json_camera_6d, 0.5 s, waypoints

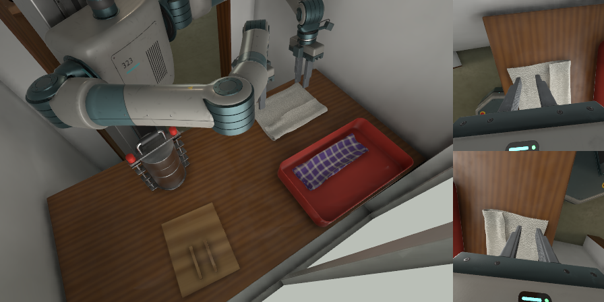R 122 -185 892, 13 65 75, -49 -62 62, 36. L 304 -280 942, 14 65 75, 48 62 -62, 36. Base. Camera 1527, -3 -52 -86
{"right": {"position": [0.122, -0.185, 0.892], "rotation": [-0.864, 0.445, -0.237, -0.487, -0.617, 0.618], "gripper": 0.036}, "left": {"position": [0.304, -0.280, 0.942], "rotation": [0.866, -0.445, 0.229, 0.482, 0.616, -0.623], "gripper": 0.036}, "base": [0.000, 0.000, 0.000]}

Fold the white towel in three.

{"right": {"position": [0.107, -0.205, 0.910], "rotation": [-0.864, 0.447, -0.232, -0.498, -0.683, 0.535], "gripper": 0.036}, "left": {"position": [0.293, -0.302, 0.962], "rotation": [0.870, -0.437, 0.228, 0.486, 0.689, -0.538], "gripper": 0.036}, "base": [0.000, 0.000, 0.000]}
